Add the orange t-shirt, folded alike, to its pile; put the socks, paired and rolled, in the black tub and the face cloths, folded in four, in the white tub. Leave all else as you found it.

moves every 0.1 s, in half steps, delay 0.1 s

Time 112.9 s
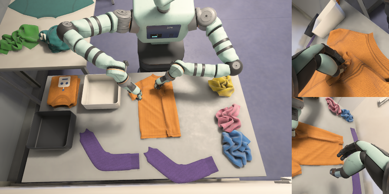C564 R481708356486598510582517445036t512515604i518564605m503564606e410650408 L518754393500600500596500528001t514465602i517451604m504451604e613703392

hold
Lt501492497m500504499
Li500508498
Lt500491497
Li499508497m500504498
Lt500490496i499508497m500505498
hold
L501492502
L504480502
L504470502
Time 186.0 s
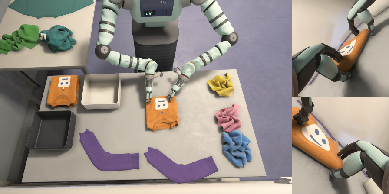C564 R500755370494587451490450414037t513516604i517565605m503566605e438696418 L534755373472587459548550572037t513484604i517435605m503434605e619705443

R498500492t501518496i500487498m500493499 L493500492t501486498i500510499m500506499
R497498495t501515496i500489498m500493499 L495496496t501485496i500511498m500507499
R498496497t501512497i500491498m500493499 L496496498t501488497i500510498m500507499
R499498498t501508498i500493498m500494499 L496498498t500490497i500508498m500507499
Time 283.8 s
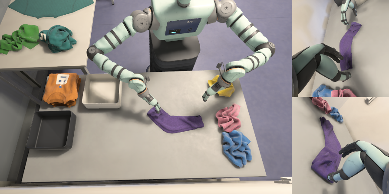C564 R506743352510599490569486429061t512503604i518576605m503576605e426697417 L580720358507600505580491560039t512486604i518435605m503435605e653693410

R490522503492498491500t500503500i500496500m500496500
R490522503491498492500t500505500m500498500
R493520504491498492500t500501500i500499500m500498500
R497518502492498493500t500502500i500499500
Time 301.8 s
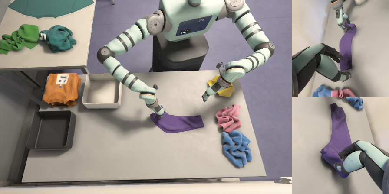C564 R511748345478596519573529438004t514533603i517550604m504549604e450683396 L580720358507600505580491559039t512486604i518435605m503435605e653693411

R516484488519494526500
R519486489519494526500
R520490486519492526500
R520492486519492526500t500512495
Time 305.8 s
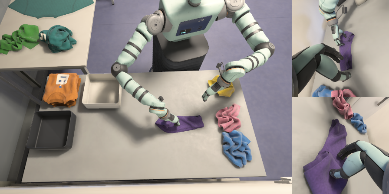C564 R531754333495600501593505464041t512512604i518566605m504566605e461701391 L580720358507600505580491559039t512486604i518435605m503435605e653693411

hold
R502488503t501498500i500501500m500501500
R502478503499498498500
R502476503
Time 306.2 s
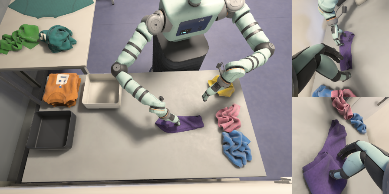C564 R531752333495600501593505465044t513510604i518567605m504567605e460701391 L580720358507600505580491559039t512486604i518435605m503435605e653693411

R502476503500496496500t500499500i500502500m500502500
R499476503499496494500
R494476506497496490500i500502500m500502500
R489476509496496489500
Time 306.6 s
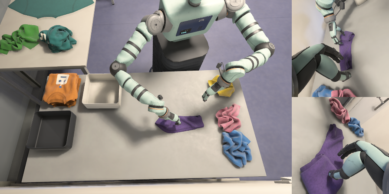C564 R531748333500600500594500467046t513510604i518569605m504569605e458699392 L580721358507600505580491559039t512486604i518435605m503435605e653693411

R483478510497496490500t500498500i500502500m500502500
R479478512497496490500
R476480514496496489500i500502500m500502500
R474480515496494489500t500498500i500502500
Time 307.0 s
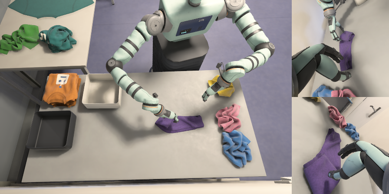C564 R527744335507600497595492470049t513508604i518570605m504570605e454698395 L580720358507600505580491559039t512486604i518435605m503435605e653693411

R474480515497494490500
R483486510
hold
hold
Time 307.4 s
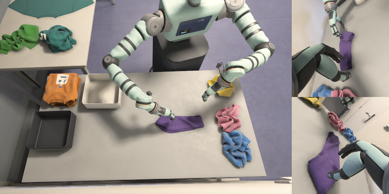C564 R523741337513599496595486473052t513507604i518572605m504571605e450697400 L579720358507600505580491559039t512486604i518435605m503435605e653693411

hold
hold
R491502508497510495500t500501500i500499500 L505496513
R483508510497518490500 L512494521500498500500
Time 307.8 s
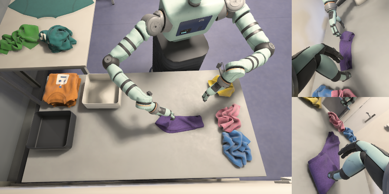C564 R522742337514599495594485470052t513507604i518572605m504571605e448697401 L580721359507600505580491559039t512486604i518435605m503435605e654693411

R483508510496522489500t500505500i500497500m500498500 L514494524
R484510509494522490500t500502500i500498500 L516494523500498500500
R486512508494520490500t500506500i500497500 L516496523500496500500
R490514506496522489500t499500500i500499500m499500500 L516496523
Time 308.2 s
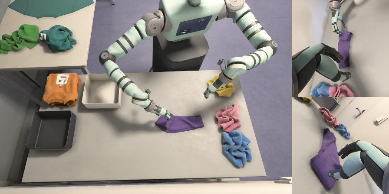C564 R519745338521597488587476456047t513510604i518569605m504570605e443698408 L583720364507600505578491561039t512486604i518435605m503435605e658693414

R491516505494522490500m500499500 L513494523500498500500
R494516506495520491500 L513494523
R498518504497512495500t500499500 L516494523500498500500
R501522502 L516494523
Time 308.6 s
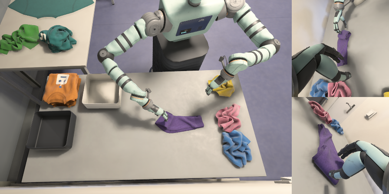C564 R517749339525595482578469446046t512510604i518569605m504569605e441699412 L586719368507600505578491563039t512486604i518435605m503435605e662692416

R504526502501500502500 L516496523501498502500
R502524503 L515496522501496502500
R501518502501500502500 L513496523
R501512502t500503500i500497500m500497500 L514494524502498499500
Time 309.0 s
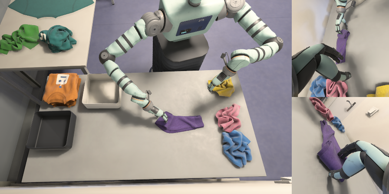C564 R517755339525595483578470445046t512510604i518569605m504569605e443703412 L589719373506600505576492564039t512486604i518435605m503435605e666692419

R501506502i500498500m500499500 L514494524
R501502502497500499500t501508500i500495500m500497500 L514494524500498500500
R503500501496500498500t500504500m500496500 L515496522
R503500501498500497500t500504500i500495500m500495500 L515496522500498500500
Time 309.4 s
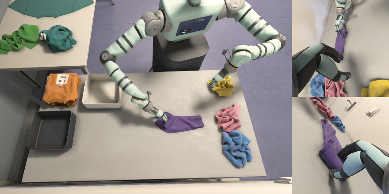C564 R518756338525595482578469446037t513515604i518565605m504566605e443704413 L592718378506600505575492565039t512486604i518435605m503435605e670691422

R503500501498500497500t500504500i500495500m500495500 L515496522500496500500
R504500500498500497500i500495500m500495500 L514496520
R504500500498500497500t500503500i500495500m500495500 L508496514
R504500500496500498500t500503500i500494500m500495500
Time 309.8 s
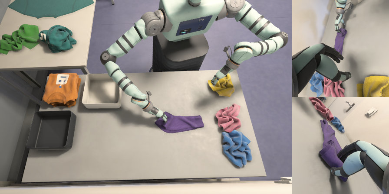C564 R518756338527594481577467446029t513519604i518561605m504561605e443706413 L594718381506600505574492567039t512486604i518435605m503435605e673690425

R504500500496500498500t500503500i500494500m500495500
R504500500498500497500t500506500i500494500m500495500
R506498499498500497500t500509500i500494500m500495500
R506498499498500497500t500504500i500493500m500495500
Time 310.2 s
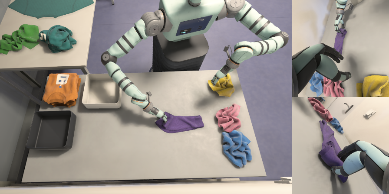C564 R519756337530593479576464447018t513524604i518555606m504555606e444708414 L594718381506600506574491566039t512486604i518435605m503435605e673690425

R506498499498500497500t500504500i500493499m500494500
R506498499498500497500t500504500i500492499m500494500
Ri500492499m500494500
Rt500506500m500494500
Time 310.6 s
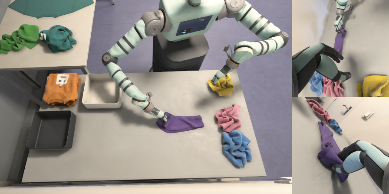C564 R520756337532592478576461447011t513526605i518550606m504550606e444709414 L594718381506600506574491566039t512486604i518435605m503435605e673690425

R501500502t500507499i499493499m500493499
Rt500503499i499497499m500493499
Rt500505499i499496499m500496499
Rt500511497i499492497m500496498
R501500502t501518495i499488496m500494497
R503492501506498510500t502522492i499485494m500493496
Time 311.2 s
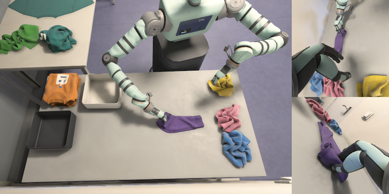C564 R520756337532592478576461447008t513527605i518548606m503547606e444709414 L594718381506600506574491566039t512486604i518435605m503435605e673690425

R506482499513496523500
R506478499519494529500m501493496
R506474499519494529500
R509474499517496530500 L502496503
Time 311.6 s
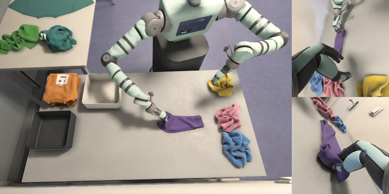C564 R521753336517598489582479447005t513528605i519547606m503546606e446700405 L594718381506600506574491566039t512486604i518435605m503435605e673690425

R511476499517496530500
R512476498519494529500
R512478498518494527500
R514480497516492528500
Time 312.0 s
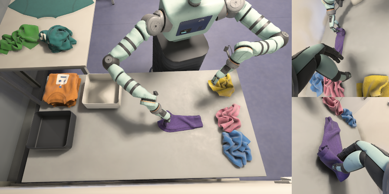C564 R522749336496600502586504449005t513528605i519546606m504546605e453695396 L594718381506600506574491566039t512486604i518435605m503435605e673690425

R516480496513488527500
R519478496511486528500
R521480497511486528500
R523482496511486528500
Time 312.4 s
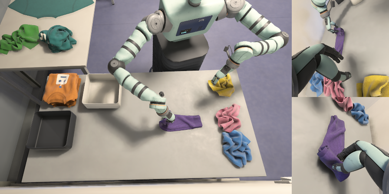C564 R525745335475596511587527458005t513528605i519546606m504545605e463692386 L594718381506600506574491566039t512486604i518435605m503435605e673690425

R525484495511486528500
R527488494511486528500
R528490496510488526500
R527494498508486526500
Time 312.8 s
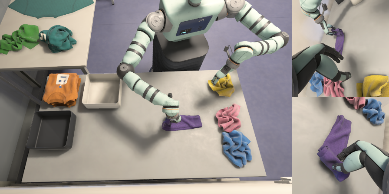C564 R530743333454588516583548471005t514528605i519546606m504545605e476689378 L594718381506600506574491566039t512486604i518435605m503435605e673690425

R527498498505482525500
R527502498505482525500
R528506500505482525500
R529508502504482523500
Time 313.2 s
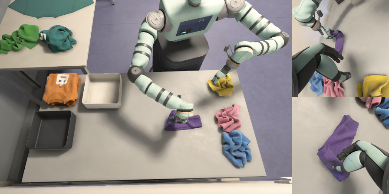C564 R535743332437576513574565484005t514528605i518546606m504545605e490688373 L594718381506600506574491566039t512486604i518435605m503435605e673690425

R529510502504482523500
R527510503502484520500
R523512503500486512500
R521514504501488509500
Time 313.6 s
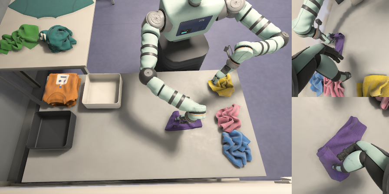C564 R541746332424565506565576495005t514528605i518546606m504545605e502689372 L595718381506600506574491566039t512486604i518435605m503435605e673690425

R521518504501488509500
R523520503500488507500
R521520504500488507500
R512512505499492505500
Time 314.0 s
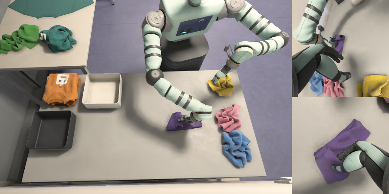C564 R546750332420560499560580501005t514528605i519546606m504545605e510692373 L595718381506600506574491566039t512486604i518435605m503435605e673690425

hold
R499498503
hold
hold
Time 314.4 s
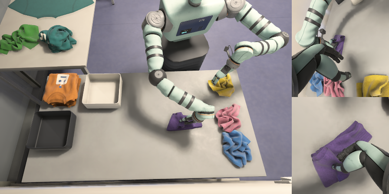C564 R547752332419559497559581502005t514528605i519546606m504545605e511693373 L595718381506600506574492566039t512486604i518435605m503435605e673690425

R502498503
R506498503501500497500
R511498503501500495500
R511500503501500495500
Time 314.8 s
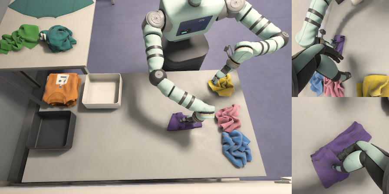C564 R548752332420560497560580502005t514528605i519546606m504545605e512693373 L595718381506600506574492566039t512486604i518435605m503435605e673690425

R508500502499500487500t500517494i498490496m500496498
R506496503499500475500t499510497i499496498m500499499
R506496503501500469500t499499499i499506499m499507500
R506496503501500469500t499503499i500501499m499503500
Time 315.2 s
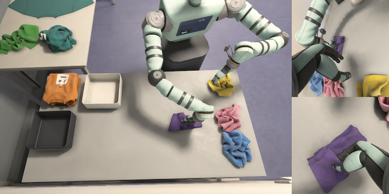C564 R551752332429570497570571502006t513528605i518547606m504546605e506694373 L595718381506600506574492566039t512486604i518435605m503435605e673690425

R505496501501500469500t499497499i500506499m499507500
R505496501501500469500t499499499i500503499m500503500
R506498503501500469500t500493499i500509499m500507500
R505498504502500467500t500497500i500503500m500502500
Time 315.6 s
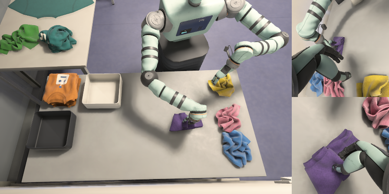C564 R553753332447585498585553503014t513526604i518553605m503553605e498697374 L595718381506600506574492566039t512486604i518435605m503435605e673690425

R504498502502500467500t500493500i500506500m500506500
R504498502502500467500t500497501i500502501m500503500
R504498502502500467500t500492500i500507500m500508500
R504498502502500467500t500498500i500502500m500502500
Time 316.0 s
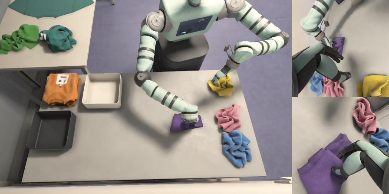C564 R555753333470595499595530503025t512520604i518558605m503558605e489702377 L595718381506600506574492566039t512486604i518435605m503435605e673690425

R503498501502500467500t500494500i500506500m500506500
R503500501500500468500t500494500i500506500m500506500
R502500503500500479500
R499498503500500493500t500495500
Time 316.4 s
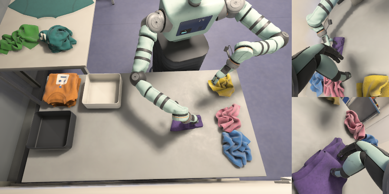C564 R556754332493600499600507503038t512514604i518565605m503565605e484707381 L594718381506600506574492566039t512486604i518435605m503435605e673690425

hold
Rt501498500
Rt501498500
R501488502499500498500
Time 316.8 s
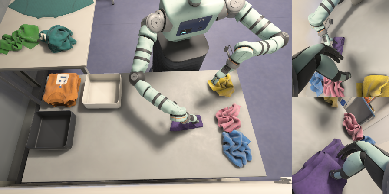C564 R556754332494600500600506503043t513511604i518567605m503567605e484707381 L595718381506600506574492566039t512486604i518435605m503435605e673690425

R502478503501502497500i500501500m500501500
R501474502501502497500
R498474501499502498500t500499500i500502500m500502500
R497474502500504496500
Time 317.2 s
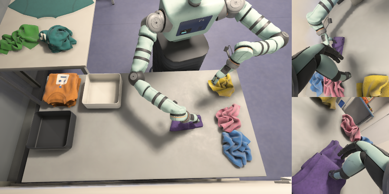C564 R557750332496600500600504502045t513510604i518568605m503568605e483706380 L594718381506600506574491566039t512486604i518435605m503435605e673690425

R491476501499506491500
R479478500500506488500t500499500i500502500m500502500
R470476501500506488500
R463476500500506488500t500498500i500502500m500503500
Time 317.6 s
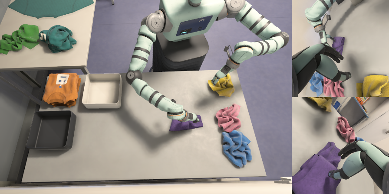C564 R554745332503600500600497498048t513509604i518569605m503569605e477705382 L595718381506600506574492566039t512486604i518435605m503435605e673690425

R458478499500504488500t500499500m500501500
R451480498500504488500t500497500i500503500m500502500
R446480499499506489500
R463486500499504494500
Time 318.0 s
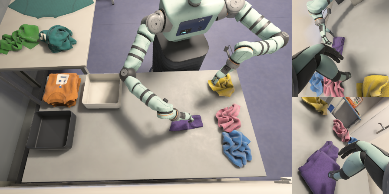C564 R544741331511599499599489494052t513507604i518572605m503571605e468705387 L594718381506600506574492566039t512486604i518435605m503435605e673690425

R487494501501502497500
hold
hold
hold
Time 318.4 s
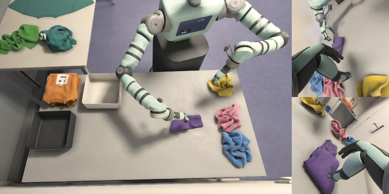C564 R541740331514599499599486493054t513506604i518573605m503572605e467705388 L594718381506600506574491566039t512486604i518435605m503435605e673690425

hold
R493502504498502497500t500501500i500499500
R486508503498504492500t500502500i500498500
R484510504499506491500m501499500
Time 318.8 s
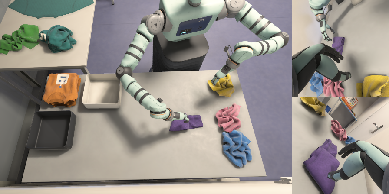C564 R540741331516599498598484492054t513506604i518573605m503572605e465706390 L594718381506600506574491566039t512486604i518435605m503435605e673690425

R486512503499506491500t500502500i500498500m501498500
R488514502499506491500t500505500i500497500
R490516503499506491500t500502500i500498500m500498500
R493518504498504492500t500504500i500497500
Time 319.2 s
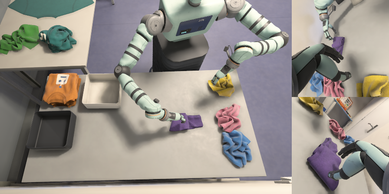C564 R537744331522597497597477487048t513509604i518570605m504571605e463710393 L594718381506600506574491566039t512486604i518435605m503435605e673690425

R495518503498504492500t500499500i500500501
R498520501499504494500
R501524502t500499500m500499500
R502526503
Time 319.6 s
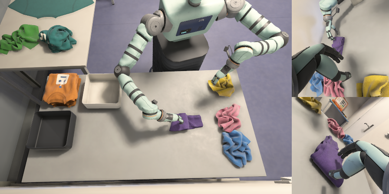C564 R536750331527596496595472485047t513510604i518570606m504570605e463714396 L594718381506600506574491566039t512486604i518435605m503435605e673690425

R501526502e509508499
R501520502i500499499
R501514502t500503500m500497500
R501506502499500498500t500501500m500499500
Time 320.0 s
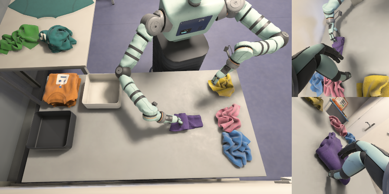C564 R536755331527596496595472485047t513510604i518569605m504569605e464716396 L594718381506600506574491566039t512486604i518435605m503435605e673690425

R502500503t500505500i500498500m500498500
R502500503501500497500t500510499i500494500m500497499
R501500502500500496500t500511499i500493500m500496499
R503498501498500497500t501515498i500490499m500494499
